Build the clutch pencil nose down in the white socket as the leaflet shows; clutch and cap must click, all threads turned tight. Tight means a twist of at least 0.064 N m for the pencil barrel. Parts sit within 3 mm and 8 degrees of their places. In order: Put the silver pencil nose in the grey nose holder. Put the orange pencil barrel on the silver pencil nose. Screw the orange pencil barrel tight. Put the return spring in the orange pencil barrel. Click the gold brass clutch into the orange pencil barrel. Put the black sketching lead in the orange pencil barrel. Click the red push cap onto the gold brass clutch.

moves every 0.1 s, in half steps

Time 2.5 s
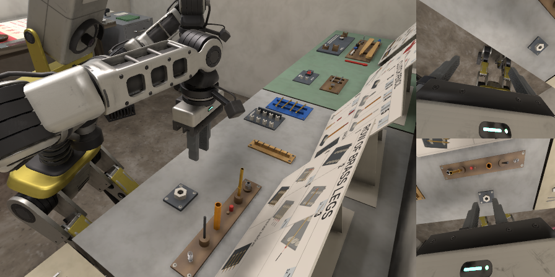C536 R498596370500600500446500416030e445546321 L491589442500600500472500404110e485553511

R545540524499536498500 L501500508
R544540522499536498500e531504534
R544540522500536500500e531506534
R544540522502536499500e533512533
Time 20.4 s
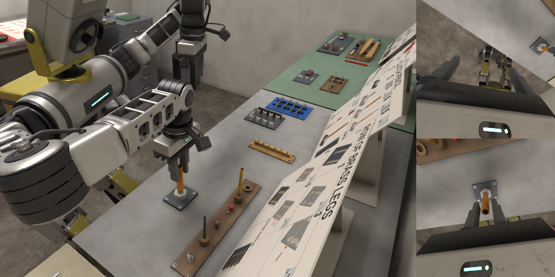C536 R485621379500600500454500411026e451563315 L491590443500600500472500404110e485553512

R500498500500392500500
R500500500501412502500
R500502500500436500500e505508502
R501500502500464500500
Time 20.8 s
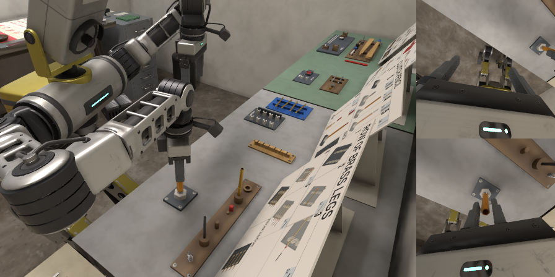C536 R485621379500600500514500401026e452567315 L491589443500600500472500404110e485553512

hold
R500500500
R500500500500500500482
hold
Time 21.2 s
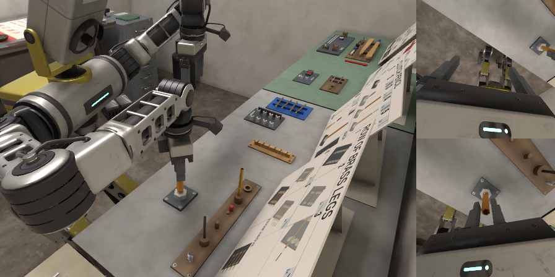C536 R485621379500600500524500403024e452567315 L491589443500600500472500404110e485553512

hold
hold
R500500500500508500500
R500500500500548500504
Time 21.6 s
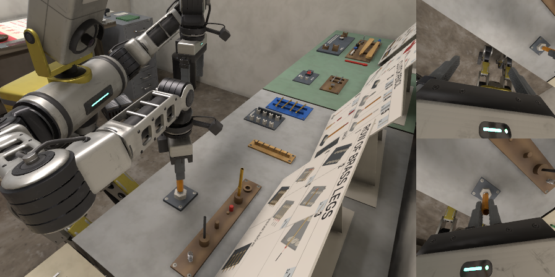C536 R485621379500600500522500402014e452567315 L491589443500600500472500404110e485553512

R500500500500590500500
R500500500500608500500e493476505
R500500500500612500500
R500500500500612500500
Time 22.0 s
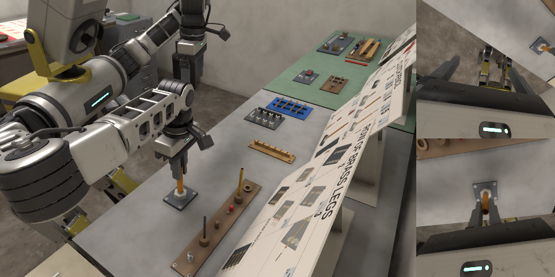C536 R485621379500600500442500419014e451563315 L491589443500600500472500404110e485553512

R500500500500612500500e493478505
R500500500500612500500
R500500500500612500500
R500500500500612500500e492476507
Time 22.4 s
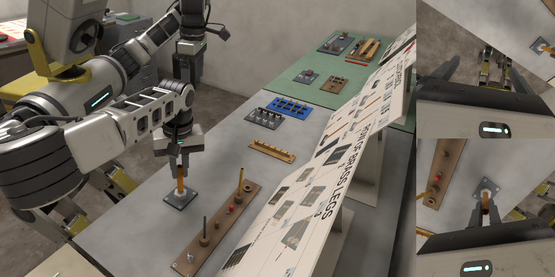C536 R485621379500600500401500488014e450558317 L491589443500600500472500404110e485553512

R500500500500612500500
R500500500500612500500
R500500500499612498500e491472510
R500500500499612498500
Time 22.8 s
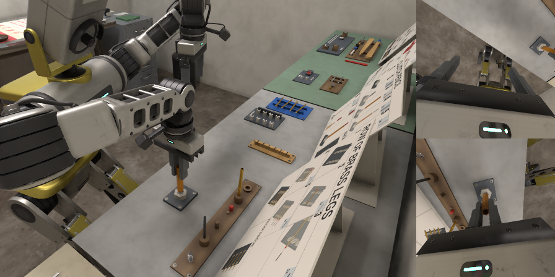C536 R485621379500600500418500558014e448553318 L491589443500600500472500404110e485553512

R501500502499612498500
R501500502500612500500e488470515
R500500500502612499500
R500500500501612497500
